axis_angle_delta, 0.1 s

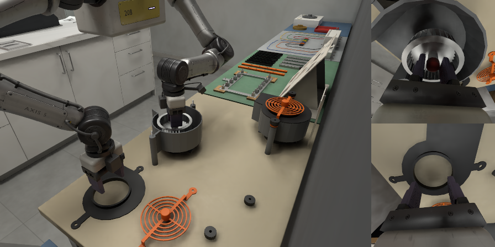R 285 -420 61, -1 -1 -100, 1 100 -1, 60. L 313 -138 108, 0 0 -100, 74 -68 0, 33. Base. Camera 711 -693 535, -45 71 -54, 85 53 -1

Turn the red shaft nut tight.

right position: 0.0 0.0 0.0
left position: 0.0 0.0 0.0; rotation: 0.12 -0.07 -0.99 0.2; gripper: 0.2
base: 0.0 0.0 0.0
